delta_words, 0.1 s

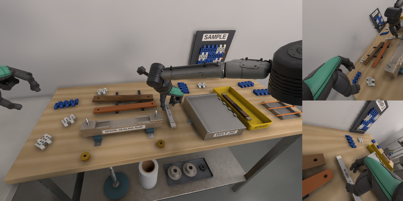R 89 412 480, 0 100 0, 74 0 67, 40, tips 15 19 124, 24 75 125, 7 74 125, -10 40 66, -21 39 60. L -360 253 322, 11 94 33, -30 35 -89, 50, tips 15 -14 124, 24 -79 125, 6 -80 126, -10 -40 66, -21 -39 59. Base. Head -12 31. Camera 1301, 2 63 78, 100 -3 0

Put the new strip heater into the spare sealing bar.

R right 0 ccw 27 tipleft 1 open 1t500500500i499501500r500500500l500500500 L right 0 tipaway 0 close 1t500500500i500500500m500500500r500500500l500500500 B500500500
